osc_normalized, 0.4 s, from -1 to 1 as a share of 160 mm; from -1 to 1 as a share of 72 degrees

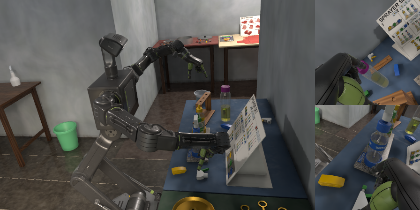R 456 -228 882, -42 -1 -91, -1 100 -1, 64, tips 15 -7 124, 15 101 125, 6 43 74, -10 40 66, -22 40 59. L 451 291 1118, 10 -2 -99, -97 21 -11, 64, tips 15 7 125, 15 -100 125, 6 -44 74, -10 -40 66, -22 -39 59. Base. Camera 507 -1240 1642, -19 89 -41, 98 16 -11

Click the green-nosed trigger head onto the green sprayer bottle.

[-0.050, 0.003, -0.009, -0.001, -0.239, -0.006, -0.41, 0.002, -0.014, -0.007, 0.001, 0.013, -0.008, 0.000, 0.000, 0.000, 0.000, 0.000, 0.000, 0.000, 0.000, 0.000, 0.000, 0.000, 0.000, 0.000, 0.000, 0.000, -0.32, 0.000, 0.000, 0.000, 0.000, 0.000, 0.000, 0.000, 0.000, 0.000, 0.000, 0.000, 0.000, 0.000, 0.000, 0.000, 0.000, 0.000, 0.000]
